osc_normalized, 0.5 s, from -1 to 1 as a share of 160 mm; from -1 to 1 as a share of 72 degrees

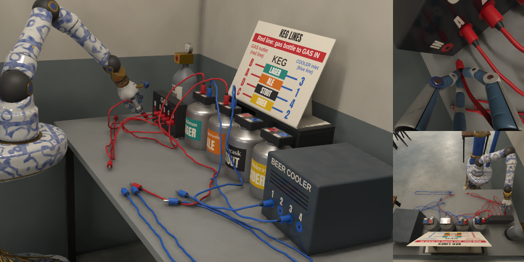R 602 250 828, 55 13 -83, -77 -32 -56, 3, tips 0 -3 148, 15 8 146, -4 7 147. Base. Camera -202 -1684 1478, 46 82 -33, 88 -47 6

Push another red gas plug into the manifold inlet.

[0.000, 0.000, 0.000, 0.000, 0.000, 0.000, 1.00, 0.000, 0.000, 0.000, 0.000, 0.000, 0.000, 0.000, 0.000, 0.000, 0.000, 0.000, 0.000]
